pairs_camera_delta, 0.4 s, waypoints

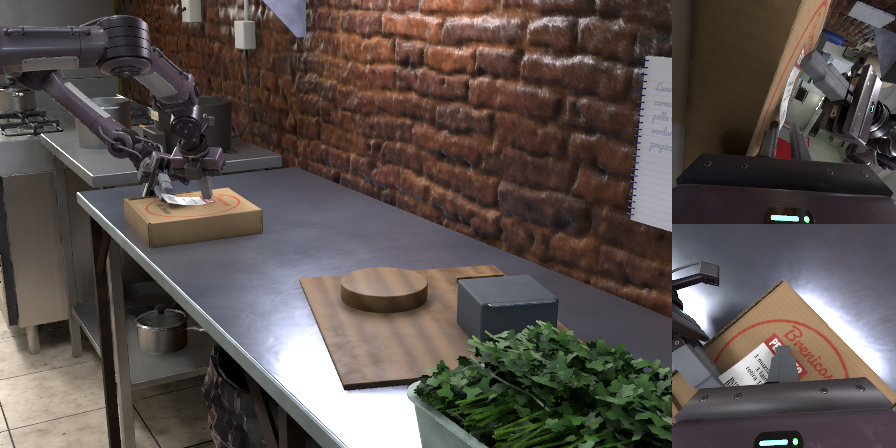R -300 -72 1921, 10 72 68, 98 5 -20, 0. L -393 -72 1904, 36 44 -82, 35 -88 -31, 16. Base. Camera 519, -1 -96 -27

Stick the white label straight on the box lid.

R: position x=+0 y=+5 z=+1 rotation rx=-0.4 ry=+0.4 rz=+0.5 grip=+1 | L: position x=-11 y=-15 z=+31 rotation rx=+3.3 ry=+1.9 rz=-7.0 grip=+1 | base forward=+0 left=+0 turn_left=+0.0
